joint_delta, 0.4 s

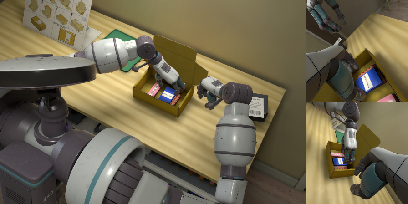R joints 39 38 -12 109 67 -77 -24, 667 -225 1009, 11 14 -98, 61 77 18, 29, tips 22 33 153, 30 83 155, 6 83 154. L joints 66 27 -58 89 73 -64 -47, 724 -26 911, 21 0 -98, -1 100 -1, 66, tips 21 -14 153, 30 -101 155, 6 -101 154. Torso joints 531. Base. Camera -307 -491 2206, 55 29 -78, 50 -87 3

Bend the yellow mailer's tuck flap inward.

R500500500501500500501499t500500500i499500499m500500499 L503499500500501496502500t500500500i500500500m500500500 B500500500
